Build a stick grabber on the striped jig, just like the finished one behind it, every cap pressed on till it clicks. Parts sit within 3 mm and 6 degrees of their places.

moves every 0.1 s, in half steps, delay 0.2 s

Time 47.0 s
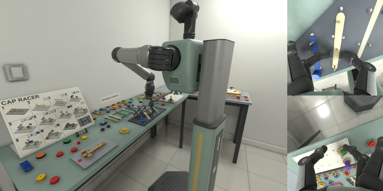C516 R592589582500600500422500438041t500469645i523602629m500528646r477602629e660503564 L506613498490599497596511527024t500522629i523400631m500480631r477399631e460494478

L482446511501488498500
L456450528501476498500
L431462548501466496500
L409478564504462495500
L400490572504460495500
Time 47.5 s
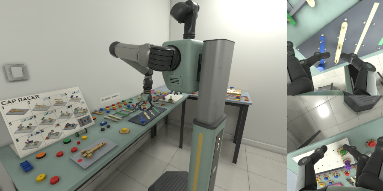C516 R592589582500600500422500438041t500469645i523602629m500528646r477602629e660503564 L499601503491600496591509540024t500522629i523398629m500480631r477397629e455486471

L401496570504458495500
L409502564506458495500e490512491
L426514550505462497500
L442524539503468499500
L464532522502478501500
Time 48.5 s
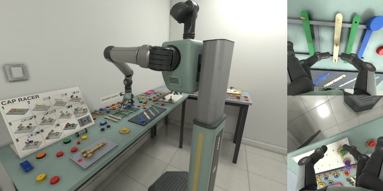C516 R592589582500600500422500438041t500469645i523602629m500528646r477602629e660503563 L467607527499600498557502582024t500522629i523398629m500480631r477397629e451495467

L501498498
hold
L499500497
L501508498
L501516498
L501526498
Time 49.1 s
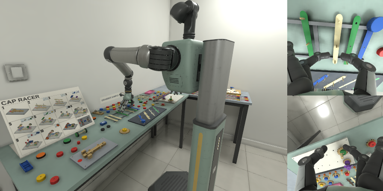C516 R592589582500600500422500438041t500469645i523602629m500528646r477602629e660503563 L467609527499600498557502582024t500522629i523398629m500480631r477397629e451495468

L499528497
L499522497
L501510498
L501502498
L501502496
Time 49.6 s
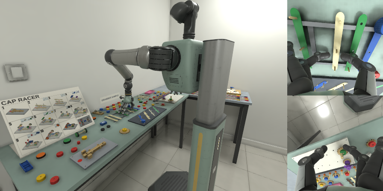C516 R592589582500600500422500438041t500469645i523602629m500528646r477602629e660503563 L467614527499600499557502582024t500522629i523398629m500480631r477397629e451499469

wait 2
Lt500497500m500504500
Lt500495500m500505500
Lm500505500
Lm500505500
Lt500497501m500505500
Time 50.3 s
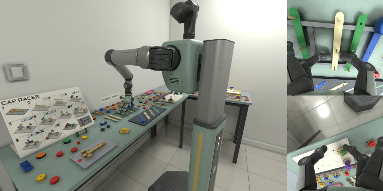C516 R592589582500600500422500438041t500469645i523602629m500528646r477602629e660503564 L467615527499600499557501582017t500519629i523398629m500484631r477397629e451499469

Lt500497500m500505500
Lt500499500m500503500
Lt500499499i500501501m500503498r500502501
Lt500498498i500503503m500505496r500505504
Li500506505m500505497r500506505
L501494498t500497499i500506505m500505498r500506505
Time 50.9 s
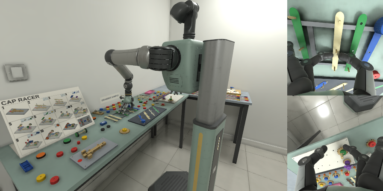C516 R592589582500600500422500438041t500469645i523602629m500528646r477602629e660503564 L467615527499600499557502582010t500517629i523399630m500489630r477400631e451499469

L501484498t500497499i500506505r500506505
L506466495500504500500i500506505r500507505
L514446494500508500500t500497499i500507505r500507504
L535438490499516502500i500507504r500507504
L564446482497526501500i500505503r500507504
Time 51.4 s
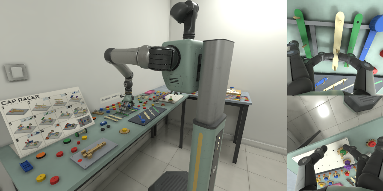C516 R592589582500600500422500438041t500469645i523602629m500528646r477602629e660503563 L468608527499600499560502580009t500516629i523408637m500490630r477409638e451495468

L594462475497534503500i500506503r500506503
L612478470496538505500i500506503r500505503
L623488467494540505500
L619496468494540505500e555488553
L608502470497538503500e557494551
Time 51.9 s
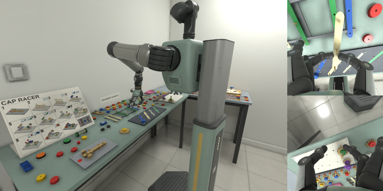C516 R592589582500600500422500438041t500469645i523602629m500528646r477602629e660503563 L497599520494600496584507554008t500516629i523417642m500490630r477418643e458487474

L588510473499536504500
L565524478499530502500
L544540486498522499500
L526544491500514500500
L512540495500508500500
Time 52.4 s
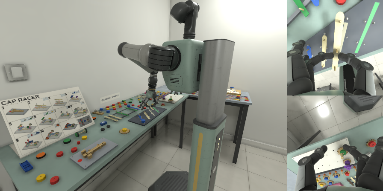C516 R592589582500600500422500438041t500469645i523602629m500528646r477602629e660503564 L515604515490599497595510530008t500516629i523418643m500490630r477418643e471489486

L504528495
L501516496
L501506498
hold
hold
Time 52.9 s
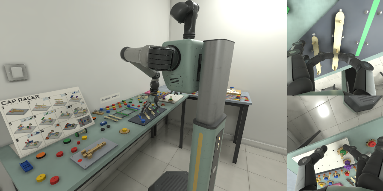C516 R592589582500600500422500438041t500469645i523602629m500528646r477602629e660503564 L517611514490599497596510526008t500516629i523418643m500490630r477418643e473494488

L499498497
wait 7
L499502496
L500506494
L501508496
L501506498
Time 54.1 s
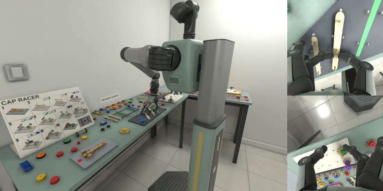C516 R592589582500600500422500438041t500469645i523602629m500528646r477602629e660503564 L517612514490599497596510527008t500516629i523418643m500490630r477418643e473495488

L501504498
hold
hold
L499500497m500503499
Lt500499500m500501500
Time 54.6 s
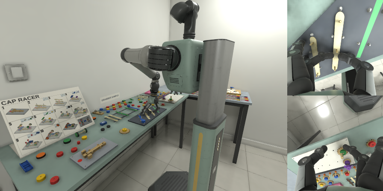C516 R592589582500600500422500438041t500469645i523602629m500528646r477602629e660503564 L517613514490599497596511526008t500516629i523417643m500490630r477418643e473496488

Lt500501500m500499500
hold
Lt500502500
Lt500502500m500498500
Lt500504500m500496500
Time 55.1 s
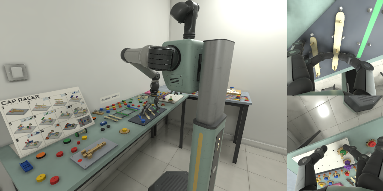C516 R592589582500600500422500438041t500469645i523602629m500528646r477602629e660503564 L517613514490599497596511527011t500517629i523417643m500489630r477418643e473496488

Lt500506500i500493496m500492500r500495497
Lt500504500i500489494m500493500r500487492
Lt500502500i500483489
Li500487491r500487490
Li500492493r500490493
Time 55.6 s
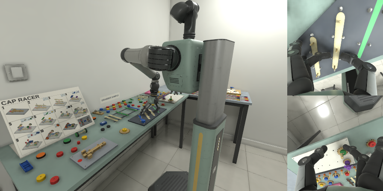C516 R592589582500600500422500438041t500469645i523602629m500528646r477602629e660503564 L517613514490599497596511527023t500522629i523407637m500481630r477408637e473496488

hold
L501488498i500498498r500496497
L499474497i500498498
L490456497502496501500
L478442495500490500500
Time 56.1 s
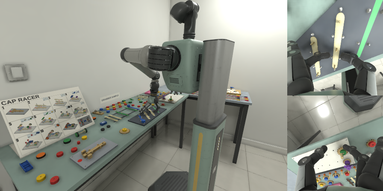C516 R592589582500600500422500438041t500469645i523602629m500528646r477602629e660503564 L517611514490599497596510527024t500522629i523401633m500480631r477398629e472494487

L449442495500480500500
L418456494501472498500i500497498
L392472492501468498500
L375484491501466498500i500496496
L369494489501466498500i500497497e438492429
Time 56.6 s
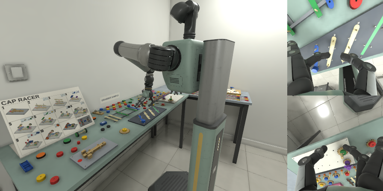C516 R592589582500600500422500438041t500469645i523602629m500528646r477602629e660503564 L500598513492600496589509545024t500522629i523401632m500480631r477398629e460485476

L373498490501466498500e449494434
L381502491502466501500e459502443
L392508492502466501500e468510455
L414522492500470500500
L435534494500474500500
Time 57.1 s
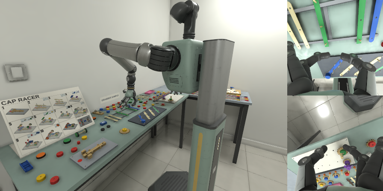C516 R592589582500600500422500438041t500469645i523602629m500528646r477602629e660503563 L464599511495600495567507574024t500522629i523398629m500480631r477398629e446485458

L458538495502482501500
L476534497502490501500
L489522496
L497512497500498500500
hold
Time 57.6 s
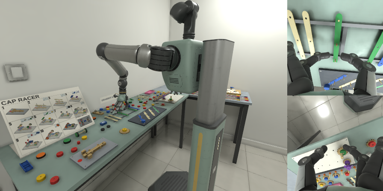C516 R592589582500600500422500438041t500469645i523602629m500528646r477602629e660503563 L456607511496600494558507581024t500522629i523398629m500480631r477398629e444491456

hold
hold
L501508498
L501518498
L501528498
L501530498
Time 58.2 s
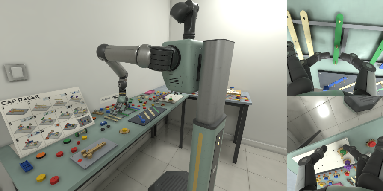C516 R592589582500600500422500438041t500469645i523602629m500528646r477602629e660503563 L455610511496600494558507581024t500522629i523398629m500480631r477398629e444493457

L499522497
L501510496502498501500
L501502496
L501500496500500500500
hold
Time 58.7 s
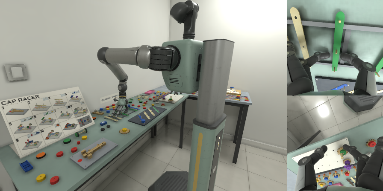C516 R592589582500600500422500438041t500469645i523602629m500528646r477602629e660503563 L455615511496600495557507582024t500522629i523398629m500480631r477398629e444497457

hold
Lt500497500m500503500
Lt500495500m500505500
L499500497m500505500
Lm500505500
Lt500497501m500505500
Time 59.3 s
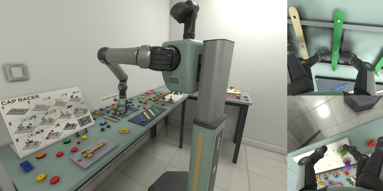C516 R592589582500600500422500438041t500469645i523602629m500528646r477602629e660503563 L455615511496600494557507582016t500518628i523398629m500484631r477398629e444497458

Lm500505500
Lt500501500m500501499
Lt500499498i500503503m500504497r500503503
L501494498i500506505r500506505
L501482498t500497499i500506505m500505498r500506505
L506460500500490500500i500506505r500506505
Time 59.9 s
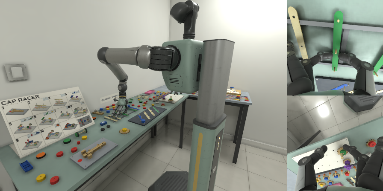C516 R592589582500600500422500438041t500469645i523602629m500528646r477602629e660503563 L455615511496600494557507582012t500517628i523399630m500488630r477399630e444496458

L518438503500474500500i500506505m500504499r500506505
L544428514500448500500t500497499i500507505r500507505
L577434528498418499500i500504503m500505498r500504502e517486526
L603452538498400499500r500501501e531502549
L616472544497394501500t500496499i500502501r500503502
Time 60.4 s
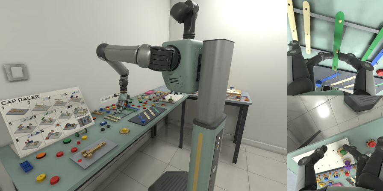C516 R592589582500600500422500438041t500469645i523602629m500528646r477602629e660503563 L465600514499600493522507597009t500516629i523409639m500490630r477410639e445491458

L624488545496392499500i500501500r500504503
L627496543496392499500r500501500
L629498544498388499500i500503502
L627498543501388498500i500505503
L615504540501392498500e552526554
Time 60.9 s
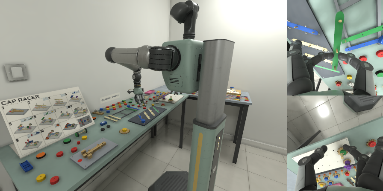C516 R592589582500600500422500438041t500469645i523602629m500528646r477602629e660503564 L500596527506600494428509569009t500516629i523411639m500490630r477414642e456500474

L600516535499394497500e556502551
L580530527501406498500e547512538
L557546518501424498500t500496498i500502501e536540526
L533554508501448498500
L516550503501472498500
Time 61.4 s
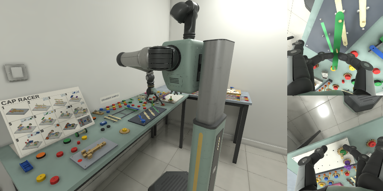C516 R592589582500600500422500438041t500469645i523602629m500528646r477602629e660503564 L525603537510600501401510486009t500516629i523416642m500490630r477414642e469506485

L506536500502490501500
L501520498502498501500
L501508498
L499500497
L499498496500500500500
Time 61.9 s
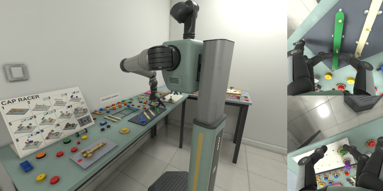C516 R592589582500600500422500438041t500469645i523602629m500528646r477602629e660503564 L527611538510599503404510474009t500516629i523417643m500490630r477414642e471513486

hold
hold
L501498498
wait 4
L501500498
L500504500
L501506498
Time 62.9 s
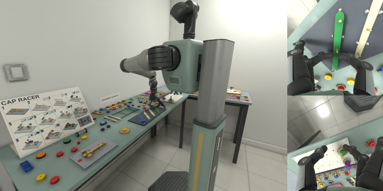C516 R592589582500600500422500438041t500469645i523602629m500528646r477602629e660503564 L527612538510599503404510474009t500516629i523417643m500490630r477414642e472513486

L499506497
L499504496
hold
L501500498
hold
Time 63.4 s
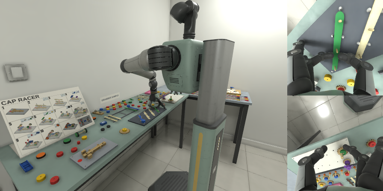C516 R592589582500600500422500438041t500469645i523602629m500528646r477602629e660503564 L527613538510599503404510474009t500516629i523417643m500490630r477414642e472514486

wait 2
Lt500498498m500502499r500497498
Lt500500499m500501500r500499500
Lt500501500m500499500
hold
Lt500502500m500498500
Lt500502500i500499499m500498500
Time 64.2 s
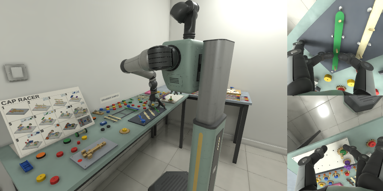C516 R592589582500600500422500438041t500469645i523602629m500528646r477602629e660503564 L527613538510599503404510474010t500516629i523417643m500489630r477414642e472514486

Lt500505500i500496498m500494500r500498499
Lt500505500i500494496m500492500r500491494
Lt500503500i500486491r500488491
Li500487491
Li500489492r500492494
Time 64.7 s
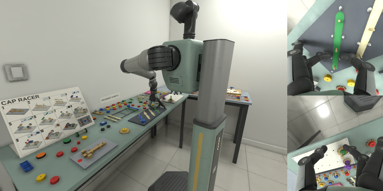C516 R592589582500600500422500438041t500469645i523602629m500528646r477602629e660503564 L527613538510599503404510474021t500521629i523412640m500482630r477408638e472514486

Li500495495r500493494
L499492496i500496496r500496496
L499480496r500497497
L494462498500496500500i500498498
L482444503500490500500
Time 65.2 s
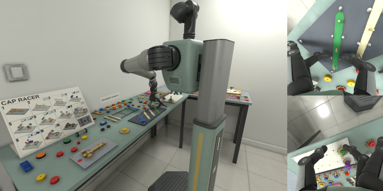C516 R592589582500600500422500438041t500469645i523602629m500528646r477602629e660503564 L527612538510599503404510474024t500522629i523401633m500480630r477399631e471513486

L454442507499480502500e480448492
L421454513499470504500i500497498e474442483
L391468521498464506500e471460478
L373484524496462505500i500496496
L370496522496460505500i500497497
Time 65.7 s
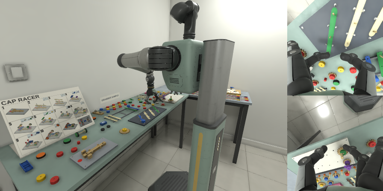C516 R592589582500600500422500438041t500469645i523602629m500528646r477602629e660503564 L514599541507600504410508457024t500522629i523401633m500480630r477398629e465502482

L371500523496460505500
L392508519497462503500
L412520515499464504500
L434530511499472504500
L459536504499482502500
